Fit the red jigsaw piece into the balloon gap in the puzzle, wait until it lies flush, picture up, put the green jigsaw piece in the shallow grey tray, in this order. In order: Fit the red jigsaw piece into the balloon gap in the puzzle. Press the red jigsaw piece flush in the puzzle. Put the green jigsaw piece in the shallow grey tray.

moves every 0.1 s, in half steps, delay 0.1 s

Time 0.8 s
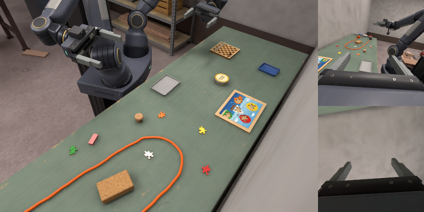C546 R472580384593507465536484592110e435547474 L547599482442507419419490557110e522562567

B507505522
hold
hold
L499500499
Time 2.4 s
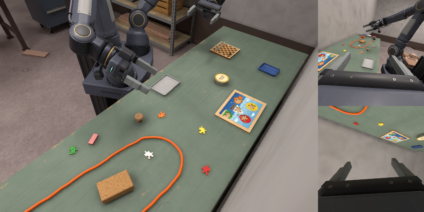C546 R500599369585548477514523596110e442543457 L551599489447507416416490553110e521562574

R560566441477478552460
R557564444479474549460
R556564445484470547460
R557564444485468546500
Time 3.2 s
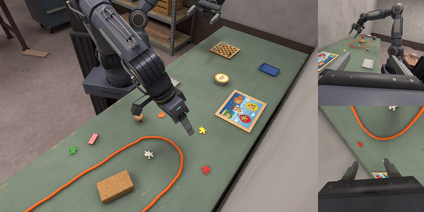C546 R525626346544589489451534580068e448550412 L550599489447507416416490553110e520562574

R553562448496460543500
R553566448498458541500
R550570451497460538500
R538566462500466530500
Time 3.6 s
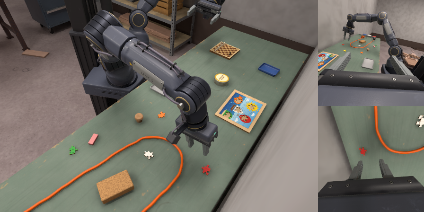C546 R537640335518598497423516561045e464567389 L551599489447507416416490553110e520562574

R529558472501472523500
R518544481502482515500
R515536487500490511500
R509524490
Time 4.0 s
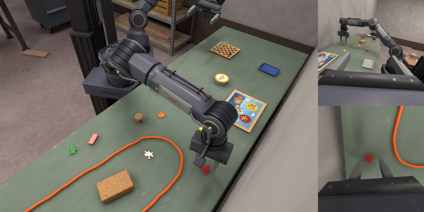C546 R543651329503600500412502547045e481584381 L550599489447507416416490553110e520562574

R505518494500500503500
R501506499500500503500
hold
hold
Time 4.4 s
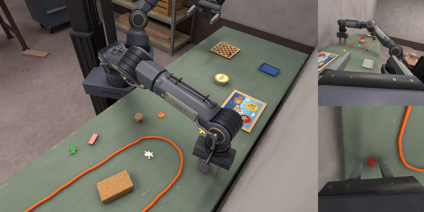C546 R544655328500600500411500546045e486589380 L550599489447507416416490553110e520562574

hold
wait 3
R497496503
hold
hold
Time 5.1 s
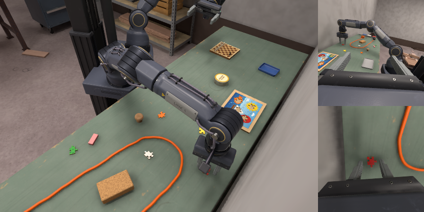C546 R544655328500600500411500546045e486589380 L550599489446507416416490553110e520562574

hold
R499500501
R496504502500502500500
R496508502500504500500e493506496
R493510502500506500500
R496508502
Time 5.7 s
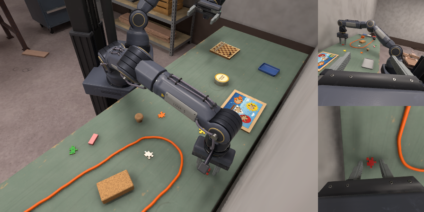C546 R543656328500600500412500548045e485589380 L551599489446507416416490553110e520562574

R497506503
R499504501
R499504501
R499504501
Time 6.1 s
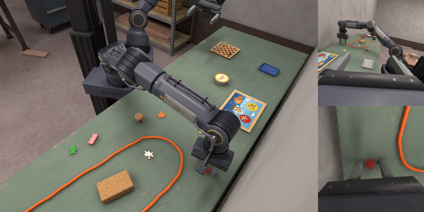C546 R543658328500600500413499549045e484589379 L550599489446507416416490553110e520562574

R499498501
hold
hold
hold
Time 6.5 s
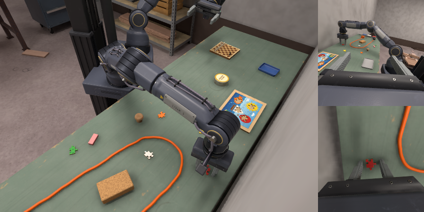C546 R543658328500600500413500549045e484590379 L551599489446507416416490553110e520562574

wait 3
R499496504
R499496504500500500482
R499496501
hold
hold
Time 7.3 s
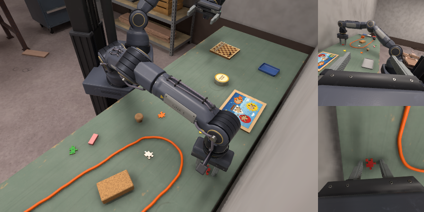C546 R543658328500600500413499549045e484589379 L550599489446507416416490553110e520562574

hold
hold
hold
hold
R502474507
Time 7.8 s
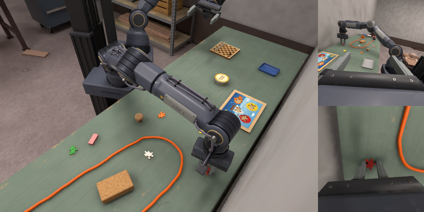C546 R543658328500600500413499549028e484589379 L550599489446507416416490553110e520562574

R506452514499500499500
R518434528497502494500
R532436543495504493500
R548448560491506489500
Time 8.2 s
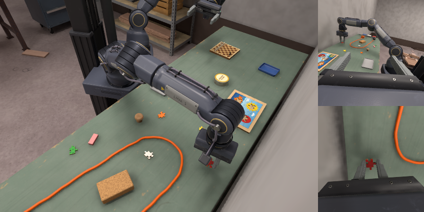C546 R546648332502600499413502550028e484586381 L550599489446507416416490553110e520562574

R560466574487506485500
R566480582488506484500
R569488585489506485500
R567496586493506490500e518484525
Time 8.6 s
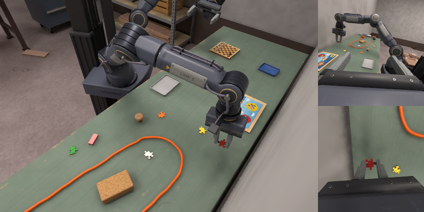C546 R558642347511599491416514553028e483575388 L550599489446507416416490553110e520562574

R565498589498506496500
R562504589506504503500
R560508588510504509500
R556516584512506514500
